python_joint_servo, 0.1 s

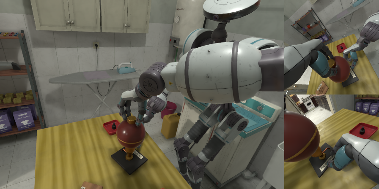R joints 42 21 -52 122 2 -75 111, 578 133 35, 19 74 -65, 86 -44 -26, 12, tips 21 35 153, 23 81 155, 9 54 93. L joints -30 122 45 119 113 -35 -19, 612 184 244, -1 0 -100, -45 89 1, 46, tips 21 -25 153, 29 -91 155, 6 -91 155. Torso joints 468. Camera 777 709 639, -31 -83 -45, -95 31 9
right.servo_j([0.742, 0.360, -0.916, 2.130, 0.031, -1.304, 1.936])
right.gripper.move(0.012)
right.move_thumb(0.021, 0.035, 0.153)
right.move_index(0.023, 0.081, 0.155)
right.move_middle(0.009, 0.054, 0.093)
left.servo_j([-0.515, 2.131, 0.783, 2.078, 1.978, -0.605, -0.339])
left.gripper.move(0.046)
left.move_thumb(0.021, -0.025, 0.153)
left.move_index(0.029, -0.091, 0.155)
left.move_middle(0.006, -0.091, 0.155)
torso.move(0.468)

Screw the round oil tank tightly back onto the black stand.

right.servo_j([0.741, 0.353, -0.918, 2.093, 0.058, -1.311, 1.933])
right.gripper.move(0.027)
right.move_thumb(0.021, 0.034, 0.153)
right.move_index(0.013, 0.111, 0.155)
left.servo_j([-0.405, 2.178, 0.651, 2.141, 1.708, -0.504, 0.119])
left.gripper.move(0.045)
torso.move(0.467)
